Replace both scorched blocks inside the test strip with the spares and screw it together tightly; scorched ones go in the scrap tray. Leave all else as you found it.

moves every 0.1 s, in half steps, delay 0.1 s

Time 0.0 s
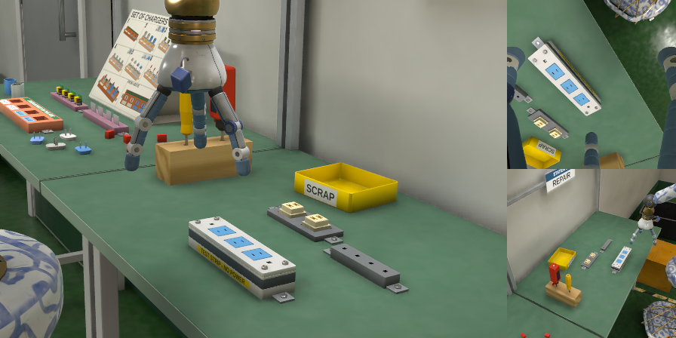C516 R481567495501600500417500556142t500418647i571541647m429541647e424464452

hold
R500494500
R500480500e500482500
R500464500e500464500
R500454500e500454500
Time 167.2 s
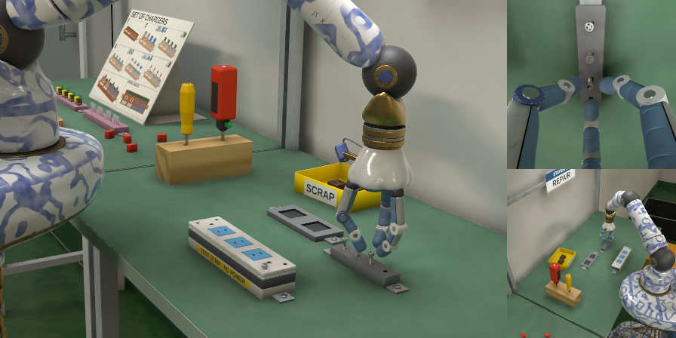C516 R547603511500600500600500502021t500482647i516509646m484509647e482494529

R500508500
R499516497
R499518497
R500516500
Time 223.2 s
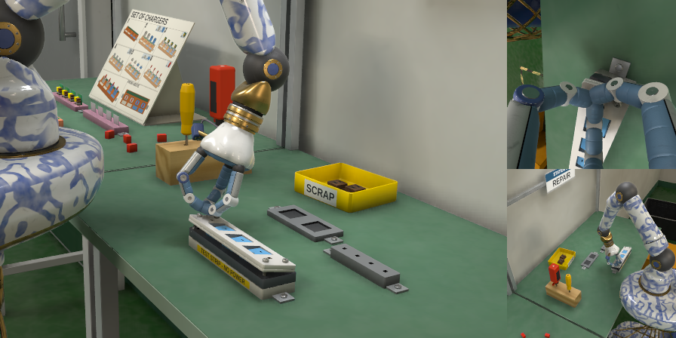C516 R482603536462589476590542514000t500494631i508501632m498505631e467475551

hold
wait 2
Rm501498499
R500498500m500498499
R502494501502496501500t500497500i501503499m497501500
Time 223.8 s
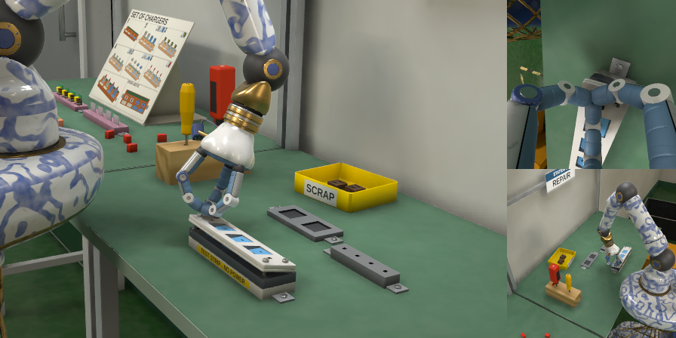C516 R482603536462589476590542514000t500492631i508504632m495505632e467475551

R503492502504492500500t500492501i505505500m492503501
R502494501507488500500t500491501i507506501m491504501
R500498500509482501500i506504501
R500498500513478501500
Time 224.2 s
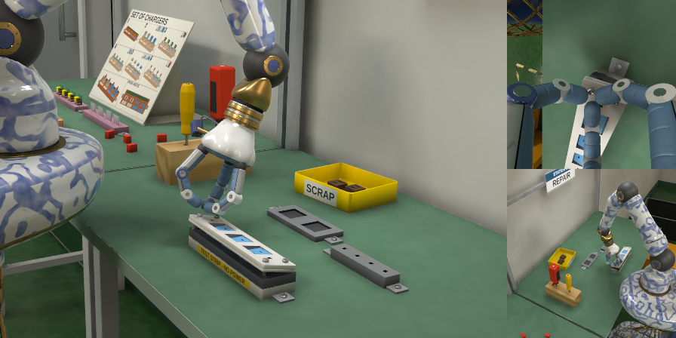C516 R482602537463590477589542520012t500486632i512508632m489507632e466474550

R500498500516474500500i501500500
R498498499516470500500
R498498499514470499500i500499500m500499500
R500498500514470499500
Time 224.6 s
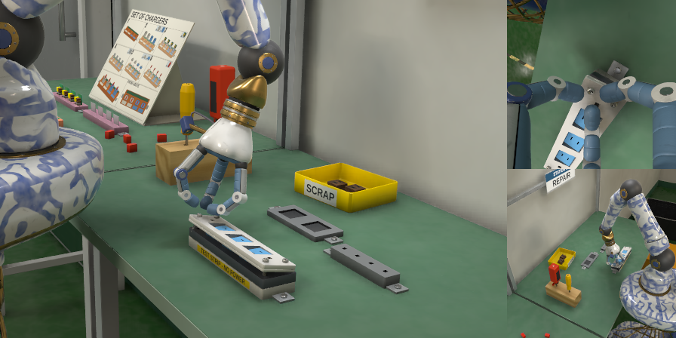C516 R482601537466592480582539541019t500483632i515509633m485509633e465472546

R498498499515468498500
R498500499515468498500
R498498499514468499500
R500498500514468499500
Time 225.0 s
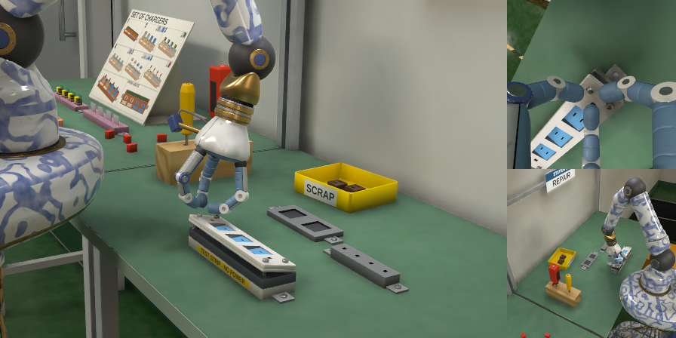C516 R482601537472594482571533562019t500483632i515509633m485508633e462470543

R500498500513470498500
R499500502510474499500
R500498500508478498500
R500498500507484500500
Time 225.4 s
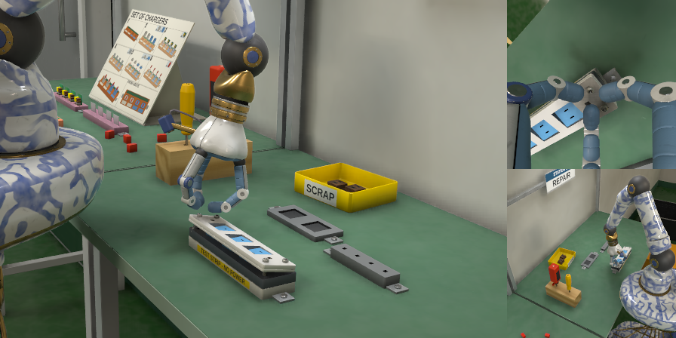C516 R482601537476596485556526579018t500483632i515509633m485508633e461468539

R498498499505490499500
hold
R500500500500498500500
hold
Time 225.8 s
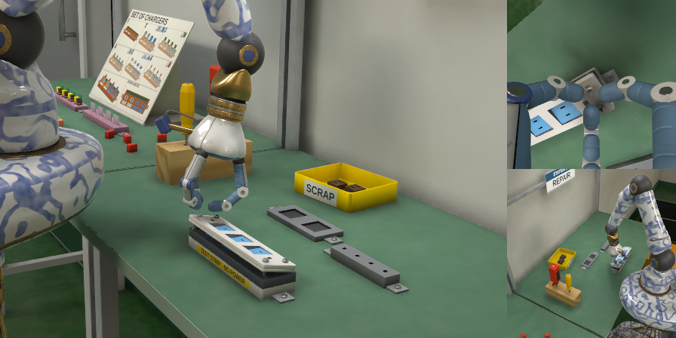C516 R482601537478597487549522584018t500483632i515509633m485508633e460467538

hold
R498504499499500502500
R498508499498500503500
R498510499498502503500
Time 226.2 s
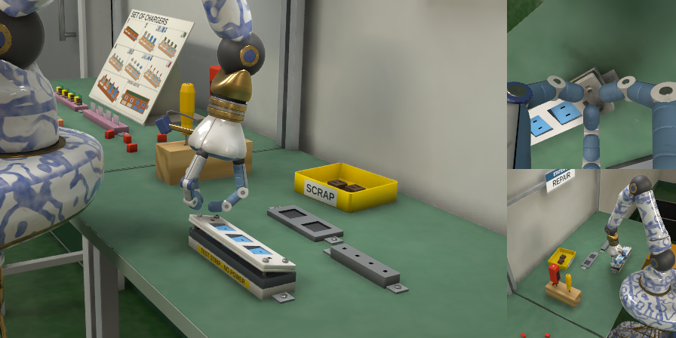C516 R482601537478596486548523585018t500483632i515509633m485508633e460468538

R497508498498502503500
R497508498497500505500
R499508497
R501506498
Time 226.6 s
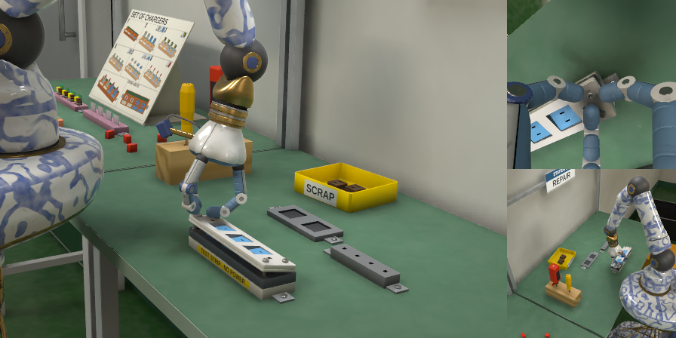C516 R481603536475595485548526584018t500483632i515509633m485508633e463470539

hold
hold
Rt500503500i498499500m502499500
Rt500505500i496497500m504498500
Rm504498500
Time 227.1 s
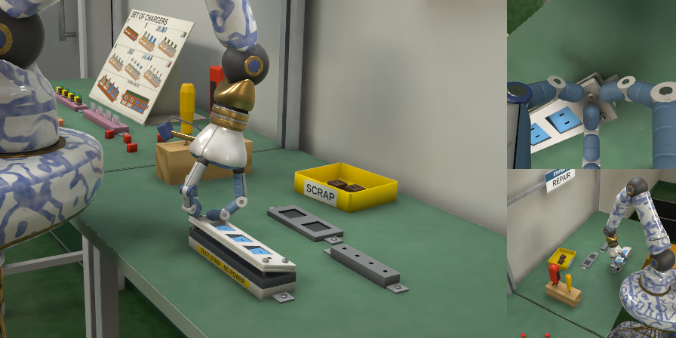C516 R482604536474595484548527584018t500483632i515509633m486508633e464471539

Rt500504500i496497500m504498500
R500500500499500502500t500504500i496498500m504497500
Rt500504500i495498500m504497500
Rt500505500i495498500m505497500
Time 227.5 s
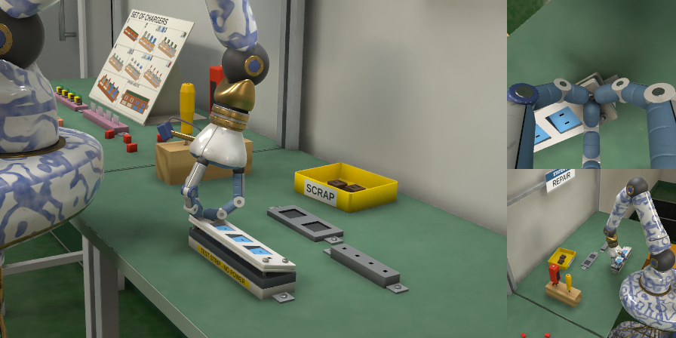C516 R482604536474595484548527584007t500489632i510505633m490506633e464471539

Rt500500499i499500499m501500499
Rt500503497i495497496m505497496
Rm505497495
Ri496498497m504498497
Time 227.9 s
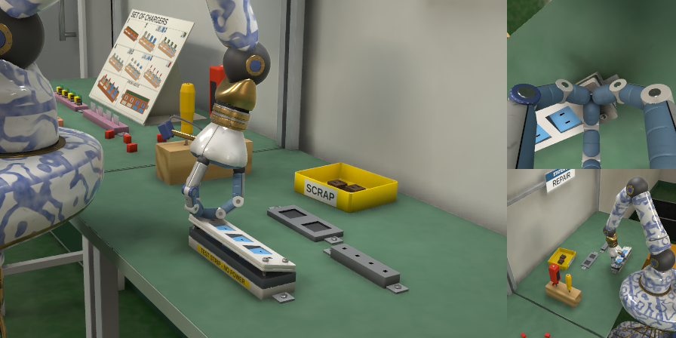C516 R482604536473595484547527584004t500490633i508505633m492505633e464471539

R499500497
R498500496
R499500495m504497497
R500500493i496497497
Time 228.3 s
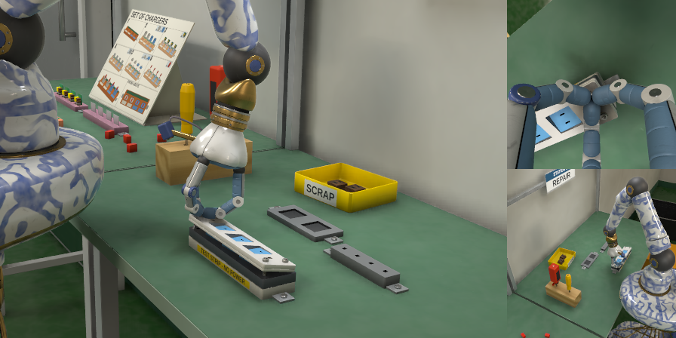C516 R482604536474595484547527584004t500490632i509505633m492505632e464471539

R498500496
R496500500i494495495m505496496
R495500501t500503499i493495495m505495496
R493500503t500503498i493495494m506495495
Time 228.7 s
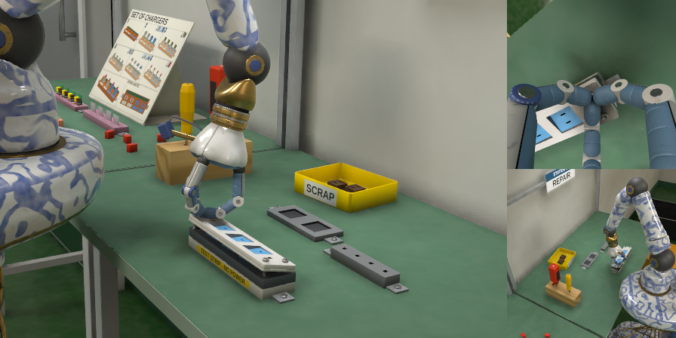C516 R482604536474595484547527584003t500491632i509505633m492505632e464471539

R492500505t500504497i492495494m508495494
Rt500505497m509494493
R495500501500500500500t500506496m511494492
R497500498i492495494
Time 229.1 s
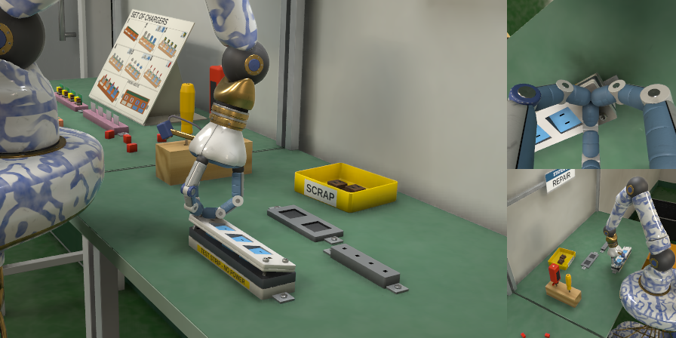C516 R481604536474595484547527584003t500490632i507504632m490505633e463470539

R498500496t500507495m512494491
R499498495
hold
Ri491494493m513493490
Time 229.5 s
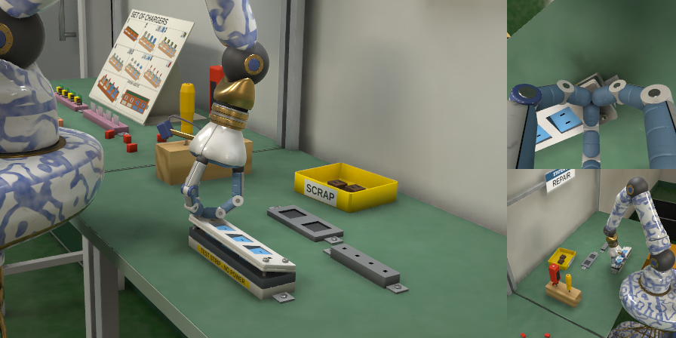C516 R481603536474595484547527584003t500491632i508505632m491506633e463470539

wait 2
R500500496
hold
R499498497
R497498501
R496498502t500505496i489494491m512492489
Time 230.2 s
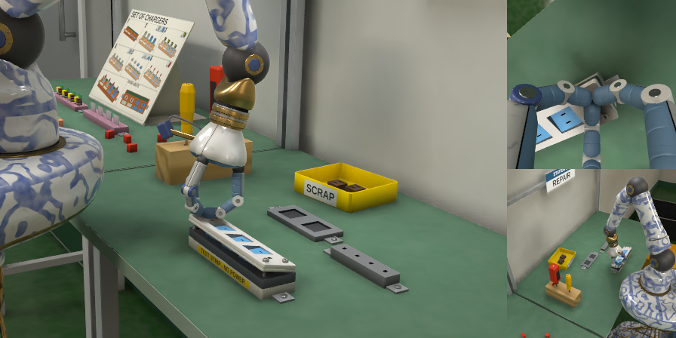C516 R481603536474595484547527584003t500492631i508505633m491506633e463470539

R494496506
R495496504
R497496501
R498496499i491495493
R499496497
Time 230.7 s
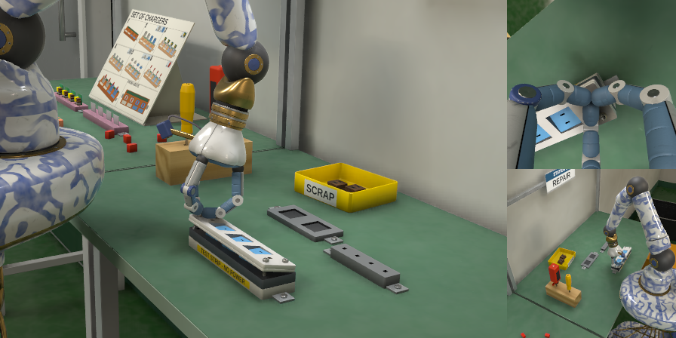C516 R481603536474595484547527584003t500491632i507504632m490505634e463470539

hold
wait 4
Rt500505497m514492488
hold
hold
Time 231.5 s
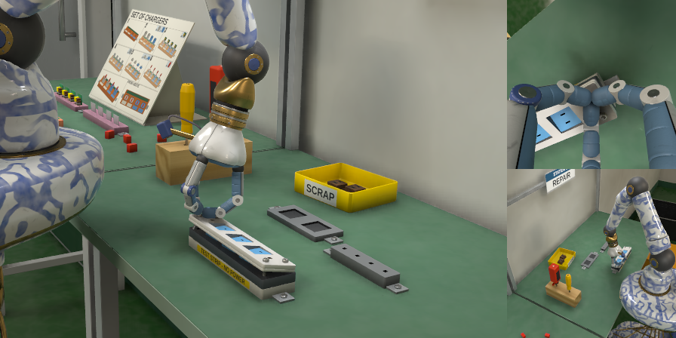C516 R481603536474595484547527584003t500491632i507505632m490506634e463470539

hold
Ri491495492m515492486
Rm514492487
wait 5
Rt499504498m515492486
hold
hold
hold
Rt499504497
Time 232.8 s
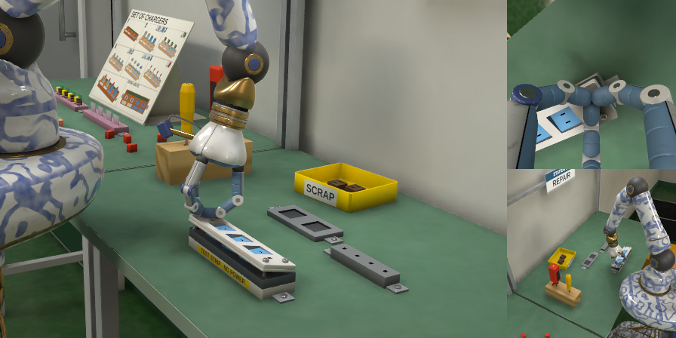C516 R481603536474595484547527584003t500492632i507505632m490506634e463470539

hold
Rt499504497i491496493
Rt499504498
Rt499504498
Rt499504498
Rt499504497
Rt499504497
Rt499504497
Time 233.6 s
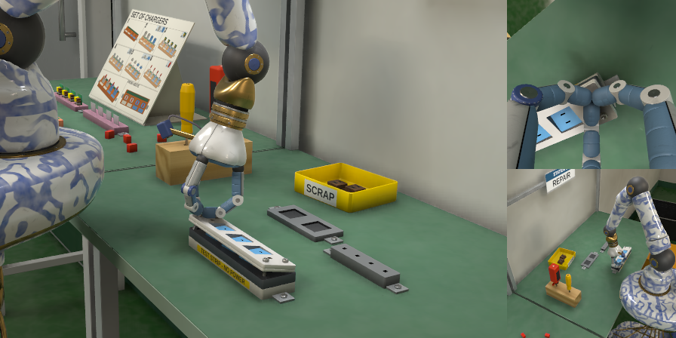C516 R481603536474595484547527584003t500492632i507505632m490506634e463470539

Rt499504497
R500496500t499504497m515492485
Rt499504497
R502496501t499504497
Rt499504497m515492486
R501496503t499504497
R503498502t500507495i491494493m509495494
R502500501
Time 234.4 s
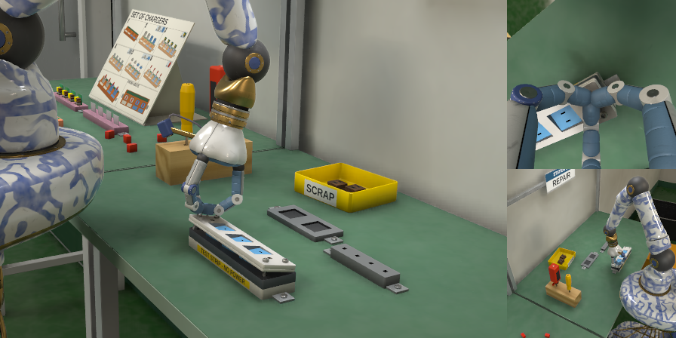C516 R481603536474595484547527584000t500492632i506504631m494503630e463470539

Rt500503501i498499502m501500502
Rt500503501m502499502
Rt500501500i499500500m500500501
Rt500505496i494496495m506497496
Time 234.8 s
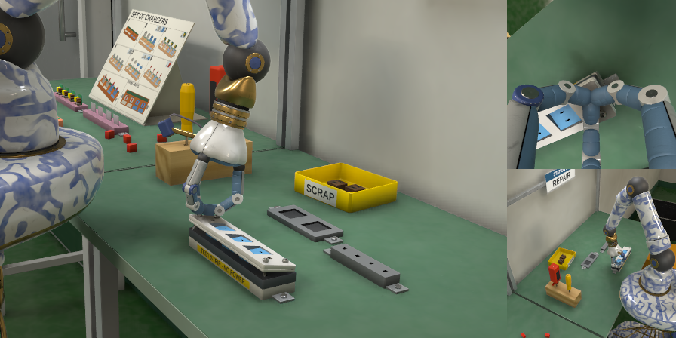C516 R482603536474595484547527584000t500492633i506504633m493504632e463470539

R500498500500502500500t500503497i495497496m504498497
R502496501497504501500t500498498i501500498m499501499
R502494501495510501500t500493499i506503499m493504500
R502498501492514502500t500492500i508504500m492505501
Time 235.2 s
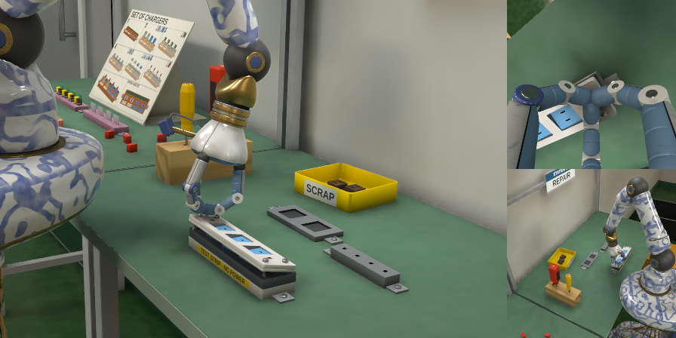C516 R482602536473595484549528583000t500492633i506504633m493504632e463470539

R502500501491520504500
R502500501489524503500
R502500501485526502500m499501500
R502498501485526502500
